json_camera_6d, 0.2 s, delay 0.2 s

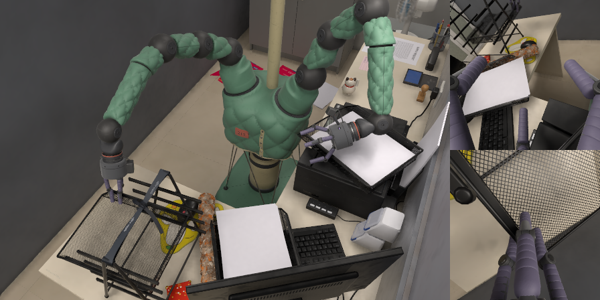R -361 163 1291, -1 91 41, -36 38 -85, 22. L 261 -9 1252, -93 31 19, -14 -78 61, 102. Camera 1948, -4 -67 -75
{"right": {"position": [-0.361, 0.163, 1.291], "rotation": [0.934, 0.149, -0.324, -0.357, 0.377, -0.855], "gripper": 0.022}, "left": {"position": [0.261, -0.009, 1.252], "rotation": [-0.338, -0.537, -0.772, -0.139, -0.783, 0.606], "gripper": 0.102}}

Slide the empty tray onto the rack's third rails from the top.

{"right": {"position": [-0.341, 0.172, 1.288], "rotation": [0.934, 0.149, -0.324, -0.357, 0.379, -0.854], "gripper": 0.054}, "left": {"position": [0.261, -0.009, 1.252], "rotation": [-0.338, -0.538, -0.772, -0.139, -0.783, 0.606], "gripper": 0.102}}
